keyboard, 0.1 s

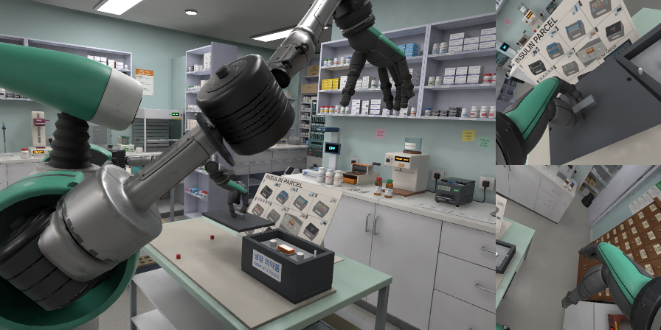R 237 -33 669, 0 100 0, 93 1 38, 96, tips 15 -12 123, 21 106 124, 4 106 125, -13 107 122, -28 104 102. L -24 365 1207, 1 100 0, -81 1 -59, 15, tips 15 -32 124, 23 -62 125, 7 -62 126, -10 -41 59, -21 -40 54. Base. Camera 523, 1 15 99, 100 -4 0

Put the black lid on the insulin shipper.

L> d12 r16 s18 x14
